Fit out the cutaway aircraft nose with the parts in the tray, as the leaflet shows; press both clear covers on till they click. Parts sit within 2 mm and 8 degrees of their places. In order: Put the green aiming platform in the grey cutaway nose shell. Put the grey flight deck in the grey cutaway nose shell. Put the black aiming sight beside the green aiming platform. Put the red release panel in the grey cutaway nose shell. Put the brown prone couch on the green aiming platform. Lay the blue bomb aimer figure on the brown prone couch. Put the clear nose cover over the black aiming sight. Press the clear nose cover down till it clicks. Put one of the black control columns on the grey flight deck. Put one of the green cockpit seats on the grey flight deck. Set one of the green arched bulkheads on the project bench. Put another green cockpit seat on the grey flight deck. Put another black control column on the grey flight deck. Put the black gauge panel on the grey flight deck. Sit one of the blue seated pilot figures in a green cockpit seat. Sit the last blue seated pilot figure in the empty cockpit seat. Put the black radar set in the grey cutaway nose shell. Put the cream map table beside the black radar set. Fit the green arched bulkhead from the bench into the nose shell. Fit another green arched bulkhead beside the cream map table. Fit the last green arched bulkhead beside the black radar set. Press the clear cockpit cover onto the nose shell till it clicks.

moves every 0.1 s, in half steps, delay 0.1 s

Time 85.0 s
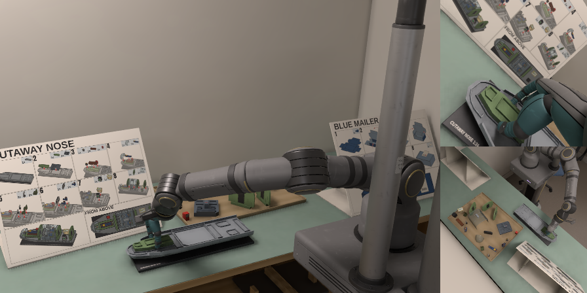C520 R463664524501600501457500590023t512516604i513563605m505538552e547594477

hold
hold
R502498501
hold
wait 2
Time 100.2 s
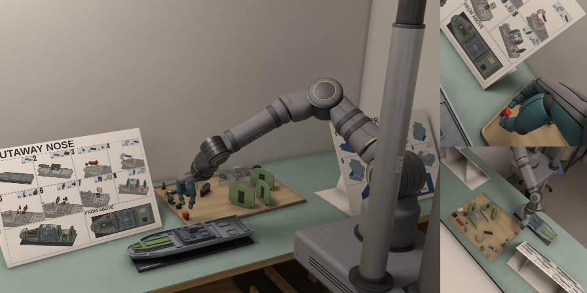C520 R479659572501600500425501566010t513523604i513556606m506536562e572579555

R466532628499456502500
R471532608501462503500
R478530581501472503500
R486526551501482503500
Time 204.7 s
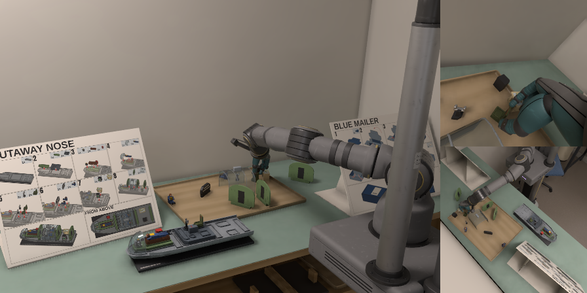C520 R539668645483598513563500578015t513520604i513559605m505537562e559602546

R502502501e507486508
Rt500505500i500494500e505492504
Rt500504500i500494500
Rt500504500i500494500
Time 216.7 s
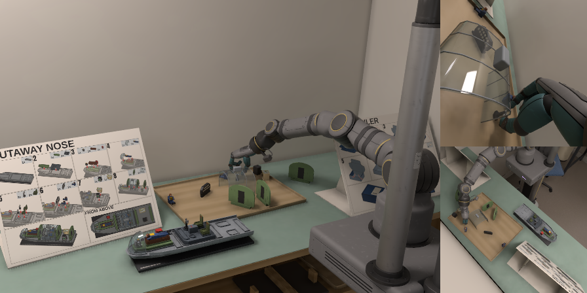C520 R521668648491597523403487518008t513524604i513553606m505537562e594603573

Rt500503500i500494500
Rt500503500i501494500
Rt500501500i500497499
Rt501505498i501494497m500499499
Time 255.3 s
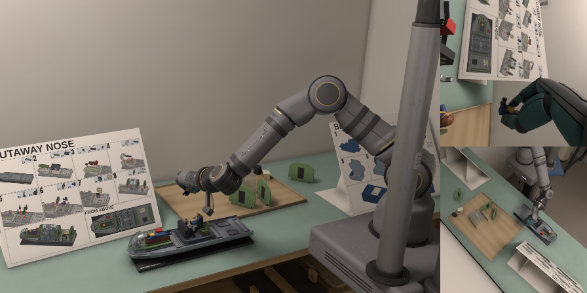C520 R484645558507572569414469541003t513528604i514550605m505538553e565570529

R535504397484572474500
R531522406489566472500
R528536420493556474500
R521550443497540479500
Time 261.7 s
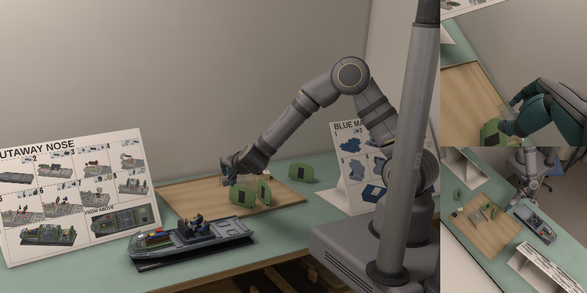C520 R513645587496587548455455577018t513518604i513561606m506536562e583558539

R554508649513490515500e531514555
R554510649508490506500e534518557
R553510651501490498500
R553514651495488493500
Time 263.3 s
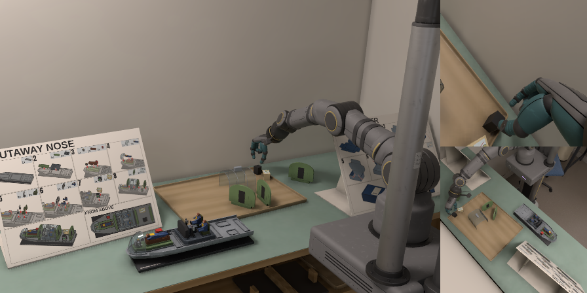C520 R540662663492599511440486579018t513518604i513561606m506536562e589594570

hold
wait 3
R501498498
hold
hold
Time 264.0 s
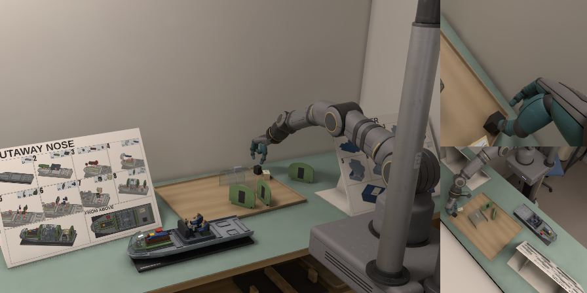C520 R540662663492599511440486579018t513518604i513561606m506536562e589594570

R500498500
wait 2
R504504502
R506510501499500502500
R508524502
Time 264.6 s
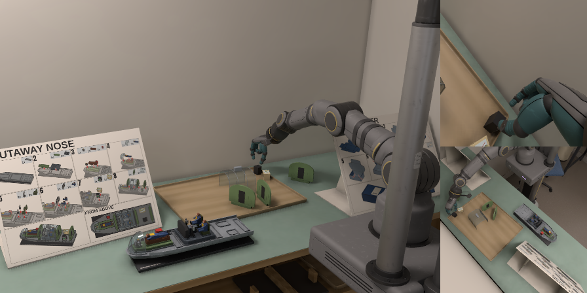C520 R540662663492599511440486579018t513518604i513561606m506536562e589594570

R506532501
R504532502
R502524501t500503500i500496500
R500516500t500505500i500494500
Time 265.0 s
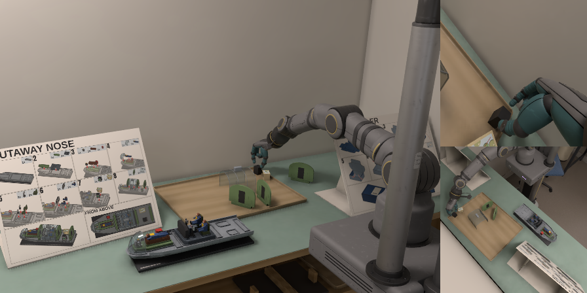C520 R540667663491599511440486579017t513518604i513560606m506536562e590598571

Rt500505500i500494500
R500502500t500504500i500494499
Rt500501500i500497499
Rt501505499i501493498m500500499
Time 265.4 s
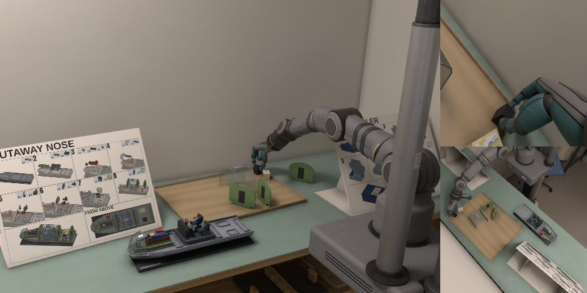C520 R540668663491599511440486579012t513521605i513555606m506536562e590599571

Rt501509497i501490497m500500497
R503492499t501511497i501489497
R503480499m500500497
R501462498i502489497m500500497
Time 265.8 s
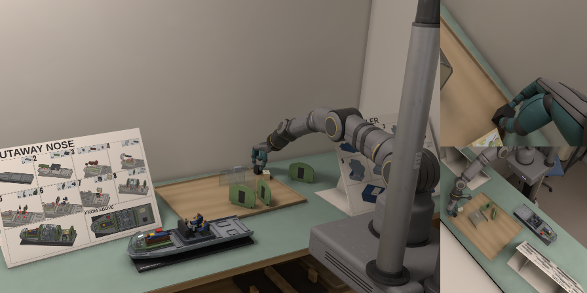C520 R540668663491599511440486579010t513522604i513554605m506536559e590598571

R500448496500502500500
R497440483498506499500m500500497
R492436467498514499500
R483436438498524499500
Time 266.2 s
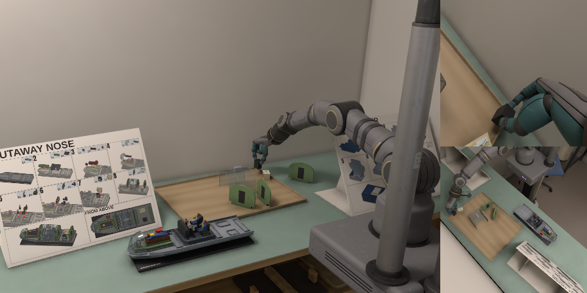C520 R540658661492599511443487581011t513522604i513554605m506536556e589589568

R479440412500536500500m500500498
R476446386501546498500
R474456371501554498500
R473462364501558498500i501490497m500501498
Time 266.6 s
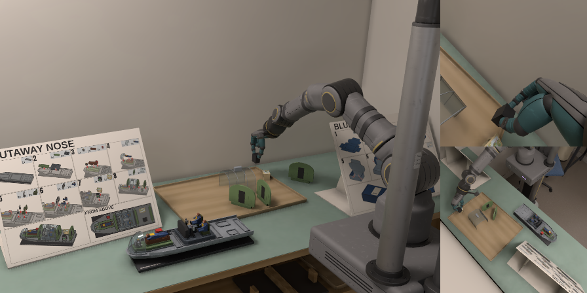C520 R536650646494599512460487591011t513522604i513554605m506537554e576571550

R471468363500560500500e381510310
R470472362500560500500e398542309
R466476361501560498500e418566317
R465482358501560498500
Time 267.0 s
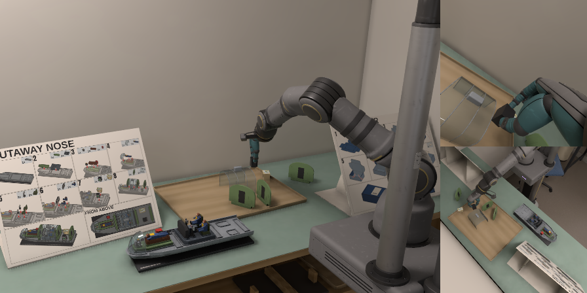C520 R532646623498599512493487599011t513522604i513554605m506537553e559575519

R465486358503560499500
R467494359501560498500
R467500359501560498500
R467504359499560497500
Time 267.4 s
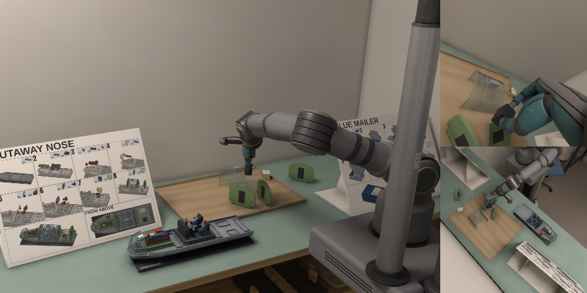C520 R525643596503599513532487594011t513522604i513554605m506537553e555586496

R467508359499560497500
R467512359499560497500
R469518360499560497500
R469524360499560497500
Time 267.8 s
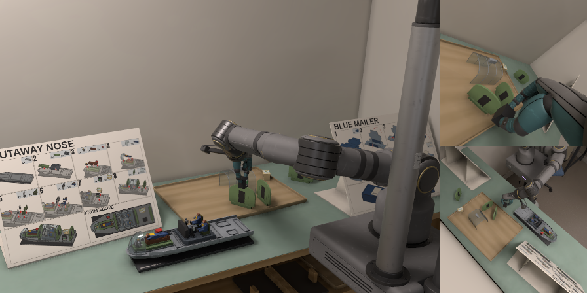C520 R521645575507599511559487579011t513522604i513554605m506537553e555594487

R470530365499558497500e496536494
R472536375499552497500e493538501
R477540393499544497500
R483544421496534498500
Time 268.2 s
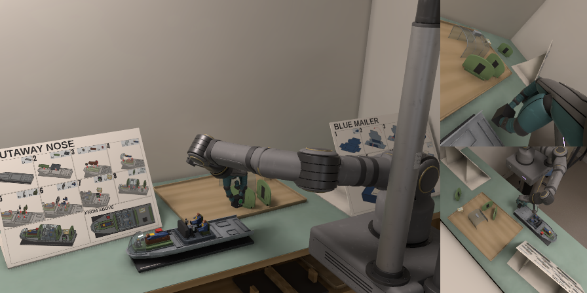C520 R516649552511599509582486556011t513522604i513554605m506537553e555599487

R489546446496524498500
R495542469
R498534486498506499500
R500520496
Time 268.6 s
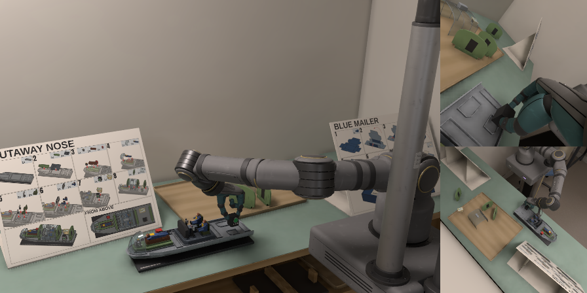C520 R514657542513599506589486544011t513522604i513554605m506537553e554603488

hold
hold
hold
R503504504499500502500t500511497
R506506505500500504500
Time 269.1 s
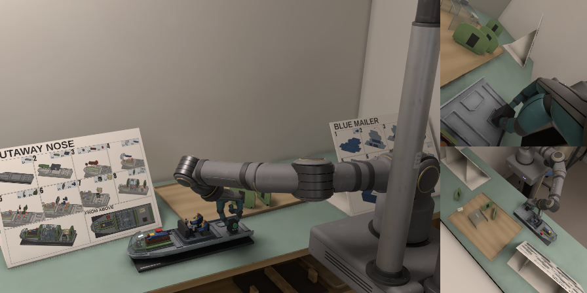C520 R513659542513599506589486544011t513522604i513554605m506537553e553603488

R507508504
R504506502
R502506501
R502506501
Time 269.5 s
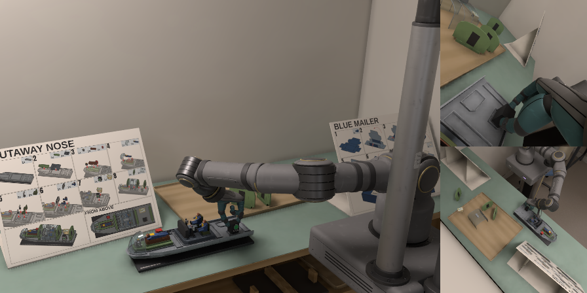C520 R514660542511599506589487544011t512522604i513554605m506537553e554604487

R504506500
R504506500
hold
R502504501
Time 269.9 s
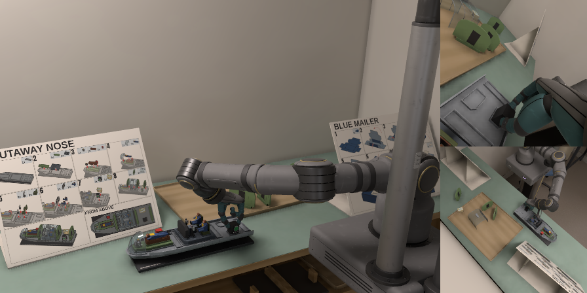C520 R514661542511599506589488544011t513522604i513554605m506537553e554604487

hold
hold
Rt500505499i501495499
R502502501t500499500i500499500
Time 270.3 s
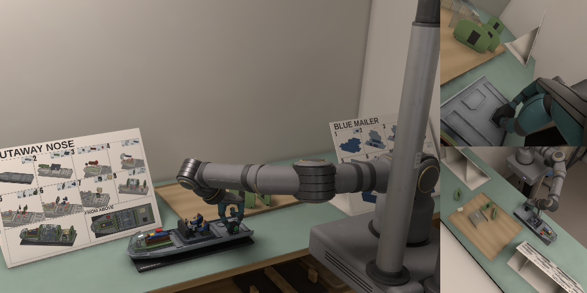C520 R514661542511599506589488544011t513522604i513554605m506537553e554604487

R502500501i500501500
R502498501t500498500i500502500
R502490501t500498500i500502500
R503480504t500497500i500503500
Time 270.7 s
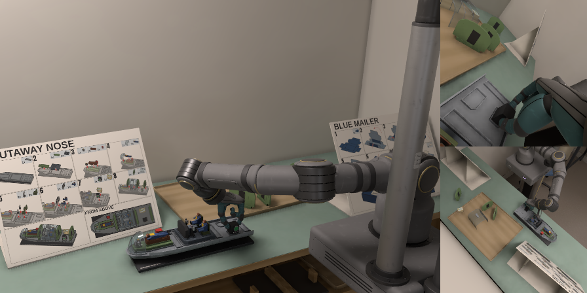C520 R514661542511599506589487544014t513520604i513557605m506537553e554604487

R505472513499496502500t500496500i500505500m500499504
R509468527499492502500t500498500i500503500m500499506
R516470550499484502500t500494500i500508500m499499507
R523474571499478502500m499500505
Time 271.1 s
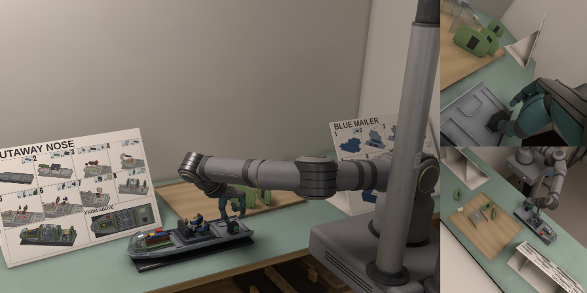C520 R515656546510599506587488547020t513517604i513562605m506536558e554601486

R530480597499470502500m500500504e502488501
R537482616499464502500e498488508
R540484631498458504500e497484514
R543486639496456503500e493480528
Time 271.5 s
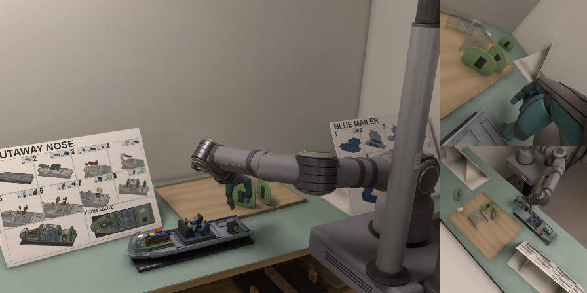C520 R521653564507600506576490564026t513513604i513567605m506536562e554598488

R545492645496454503500
R544494646496454503500
R544496646498454504500
R544498646498454504500
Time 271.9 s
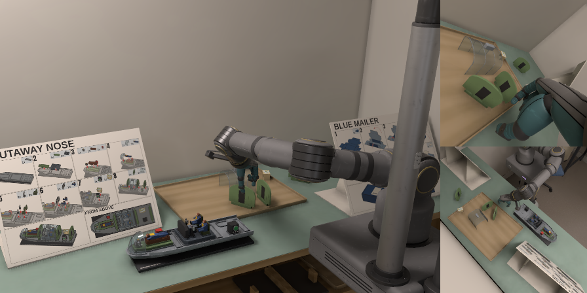C520 R529652591504600505554494584026t513512604i513567605m506536562e553593496

R545500645498454504500
R545504645496454503500
R543506644496454503500
R542508645496454503500
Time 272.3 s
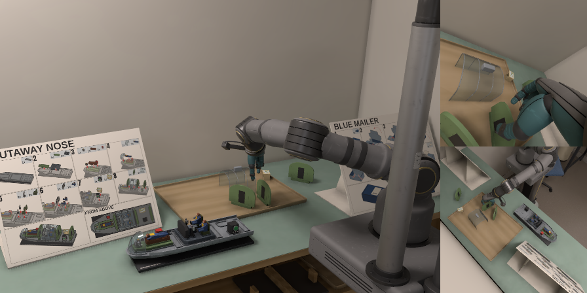C520 R536653616502600503529497595026t513512604i513567605m506536562e553586514

R542512645496454503500
R543518644496456503500e547488641
R540524636496458503500
R536528622498462504500
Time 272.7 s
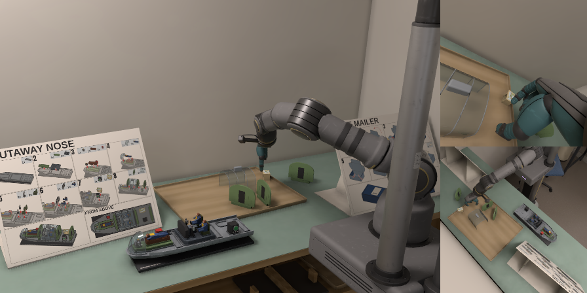C520 R543656639501600501504499600026t513512604i513567605m506536562e560584538

R529534599498470504500
R522536573499476502500
R514536545499486502500
R506528523
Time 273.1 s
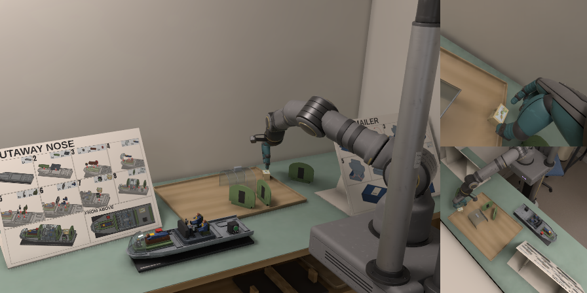C520 R546661651501600500491500600026t513512604i513567605m506536562e568589553

R502518510
hold
hold
R502500501500498500500
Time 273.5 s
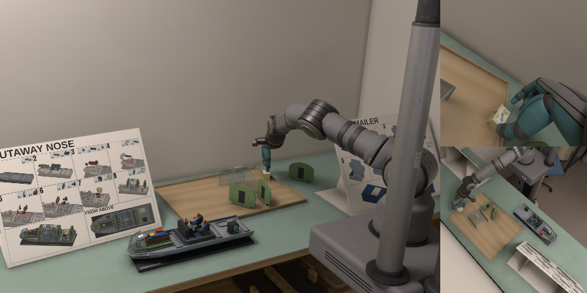C520 R547664652500600500491500600026t513512604i513567605m506536562e569590554

hold
hold
hold
R504504500
R506510501500502500500
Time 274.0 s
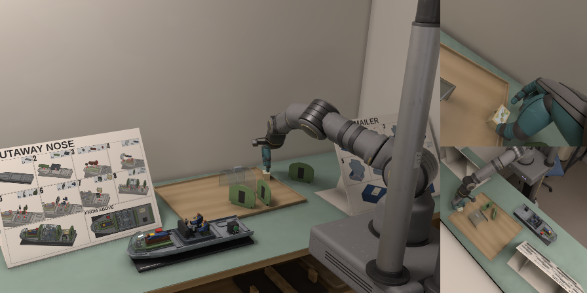C520 R547664652500600500490500599026t513512604i513567605m506536562e569590555

R506524501
R504532500
R502532501
R502524501502500501500t500503501i500497500
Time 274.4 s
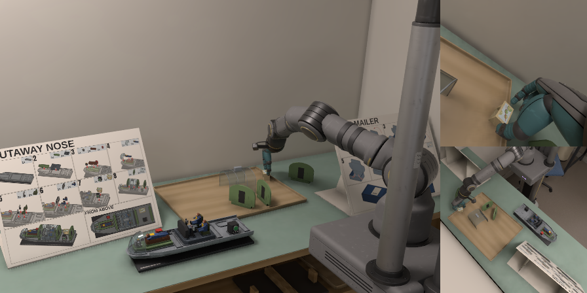C520 R547669652500600500491500600026t513512604i513567605m506536562e569593555

R500516500t500505501i500495500
Rt500505500i500495500
Rt500505500i500495500
Rt500505500i500495500
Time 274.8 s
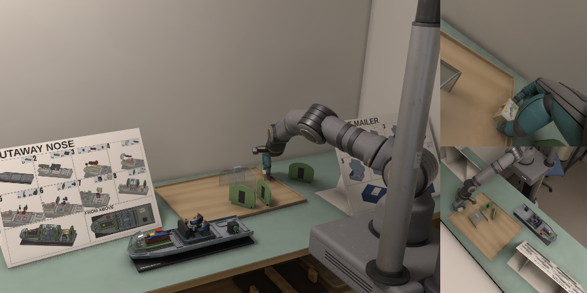C520 R547671652500600501491499600019t513517605i513561605m506536562e569594556

Ri500495500
Rt500502499i500497499
Rt500506498i501493498m500500499
Rt501510497i502490497m500500497
R502490501t501511498i502490498
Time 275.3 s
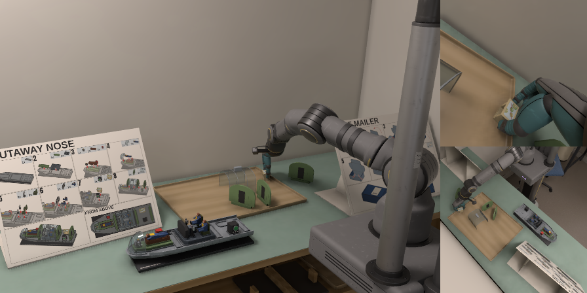C520 R547671652500600501491499600017t513519604i513559605m506536561e569594556

R503480499i501490498m500500497
R501460498500498500500m500500497
R499444493500496500500
R494434481500488500500m500500497
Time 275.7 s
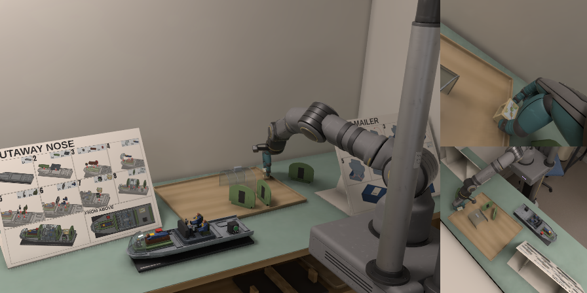C520 R547667652500600501490499600016t513519604i513559605m506536557e569590555

R487430463498480499500
R475432438498466499500
R465436416498452499500m500500498
R457446397500440500500e546396456
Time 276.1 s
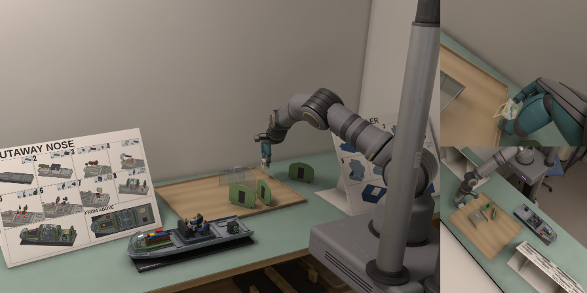C520 R544655645500600501477500597016t513519604i513559605m506536555e572576549

R454456384499434502500
R451468378499432502500m500501499
R451474378498430499500
R449482377498430499500
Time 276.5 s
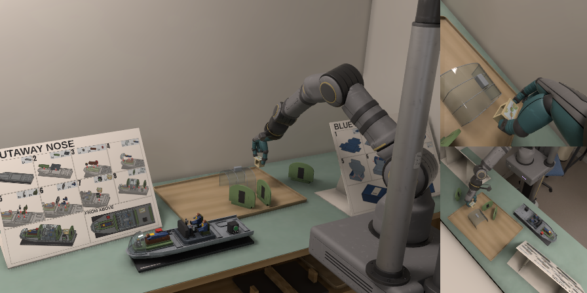C520 R536648625500600501442499582016t513519604i513559605m506537553e582560543

R449486377498428499500
R449492377497430501500
R451496378497428501500
R449502377497430501500
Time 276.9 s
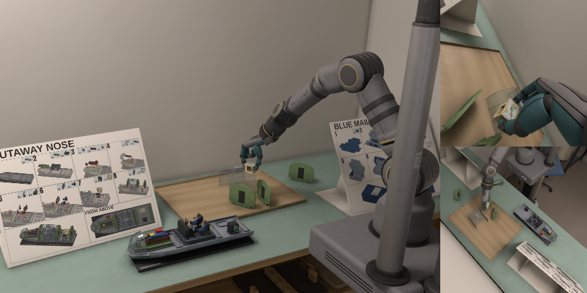C520 R526646601500600501411500546016t513519604i513559605m506537553e590555540

R449506377498430499500
R449510377498430499500e495498491
R451514378498430499500e487504494
R451520378499430502500e480510499
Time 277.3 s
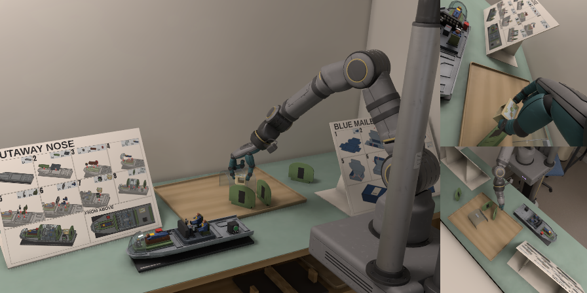C520 R517647580501600501400501506016t513519604i513559605m506537553e590554539

R452526380499432502500
R455534391497438501500
R461538407498446499500
R472544430498458499500
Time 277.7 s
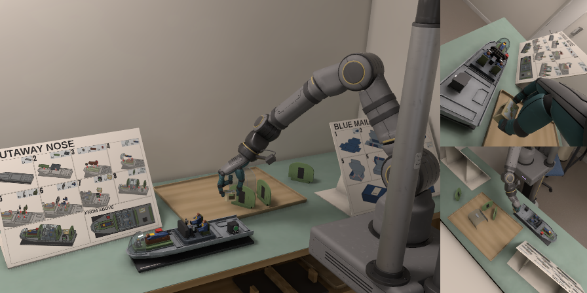C520 R509653561500600500405500468016t513519604i513559605m506537553e585557540

R482544451500470500500
R491540473
R496532489
R499518497
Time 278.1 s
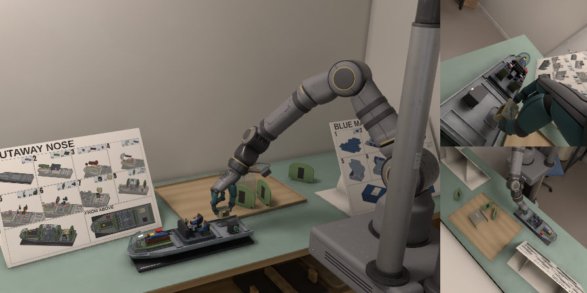C520 R507659554500600500410501456016t513519604i513559605m506537553e582561543

hold
hold
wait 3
R503500504
hold
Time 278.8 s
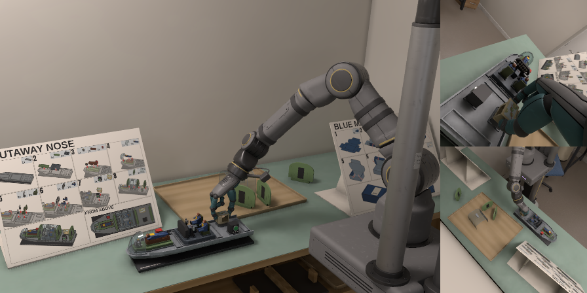C520 R507661554500600500410500456016t513519604i513559605m506537553e581562543

hold
hold
R504502502498498504500
R505506503497498505500
R505508503
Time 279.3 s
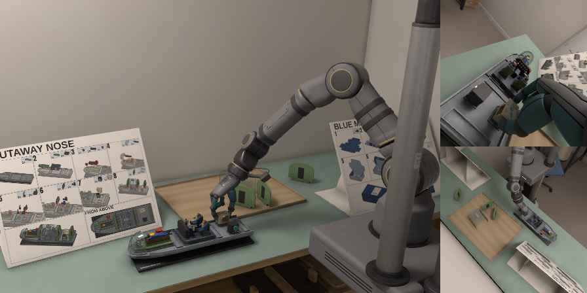C520 R507662554499600500410499456016t513519604i513559605m506537553e582562544

R504506502
R502506501
R499506502
R499506502
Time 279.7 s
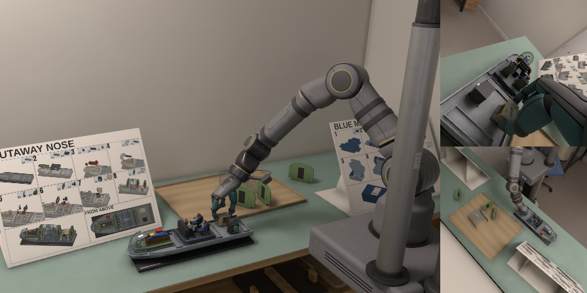C520 R507663554498600499410498455016t513519604i513559605m506537553e582563545

R499506502
hold
hold
hold
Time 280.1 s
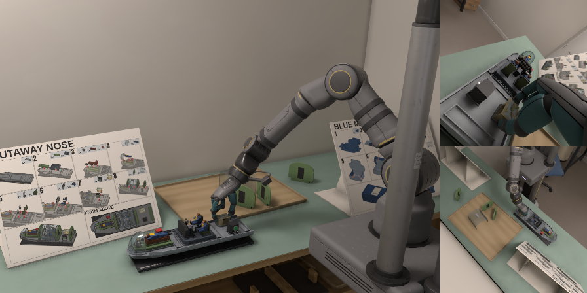C520 R507664554498600499411498455018t513518604i512559605m506537553e581563546

Rt500505499i500495499
Rt499500500i500499500
Rt500499500i500501500
Rt500499500i500502500
Rt500498500i500502500
Rt500497500i500503500
Rt500495500i500505500m500499503
Rm500500505
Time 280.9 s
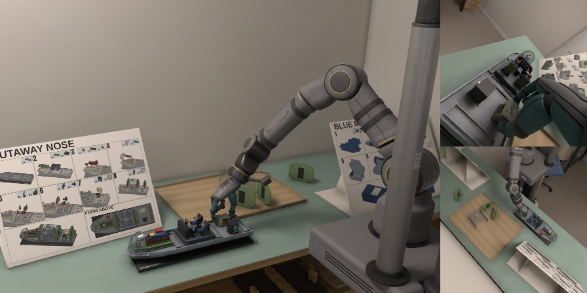C520 R507664554498600499411498455024t513514604i512564605m506537555e581563546

Rm500500506
Rm500500505
Ri500501500m500500504
Rm500500503
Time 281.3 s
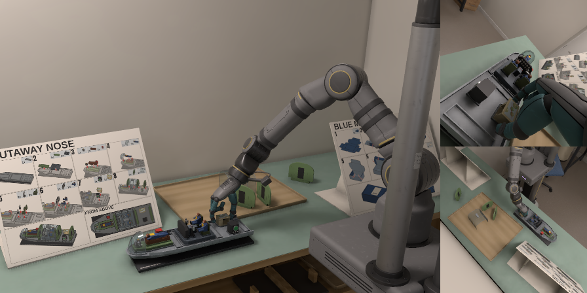C520 R507664554498600499411498455027t513512604i512566605m506537561e581563546

R502498501
R502496501
R502494501
R502488501
R502478501
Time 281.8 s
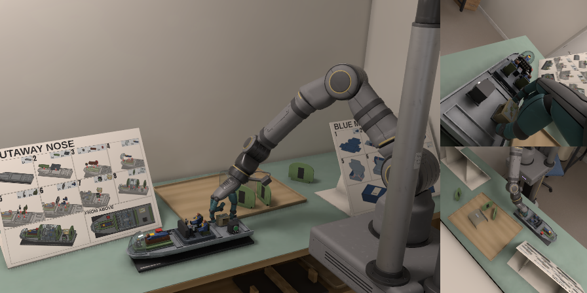C520 R507663554498600499410498455027t513512604i512566605m506537562e582563546

R502466501
R502462501
R502468501
R500478500
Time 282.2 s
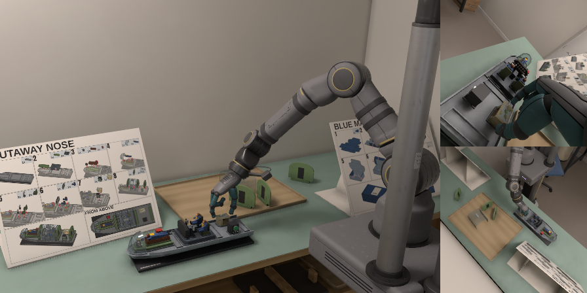C520 R507658554498600499410498455027t513512604i512566605m506537562e583560543

hold
hold
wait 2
Rt500498501i501504501m499500504
Rt500491501i502511501m499504519
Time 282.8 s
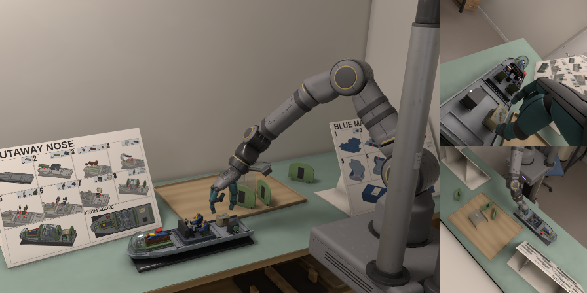C520 R507656554498600499411498455027t513512604i512567605m506537562e583560543

Rt500483500i504518500m498523537
Rt500481498i505518498m498544537
Rt500486498m497547523
Rt500492498m501531506
